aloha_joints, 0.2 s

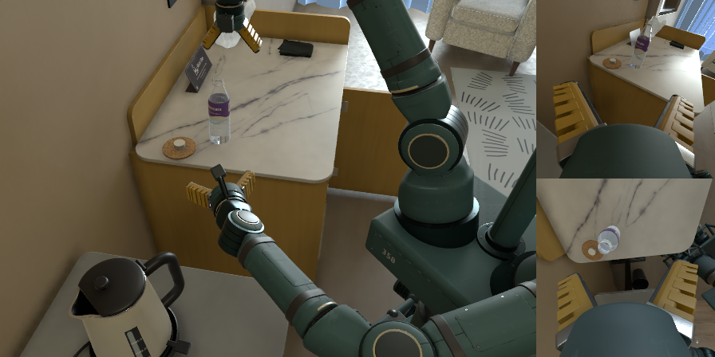R joints 60 15 -19 80 1 66 -125, 182 -722 301, 0 0 -100, -74 68 0, 87. L joints -7 104 68 77 -40 21 -63, 391 -439 171, -29 -93 -24, -95 30 0, 87. Torso joints 111. Camera 690 186 849, -40 -59 -70, -83 56 0
[-0.114, 1.811, 1.185, 1.352, -0.697, 0.360, -1.105, 1.00, 1.042, 0.262, -0.339, 1.398, 0.011, 1.152, -2.186, 0.99, 0.111]

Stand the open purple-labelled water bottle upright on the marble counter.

[-0.114, 1.811, 1.184, 1.352, -0.696, 0.360, -1.105, 1.00, 1.039, 0.254, -0.339, 1.380, 0.007, 1.180, -2.184, 0.99, 0.111]
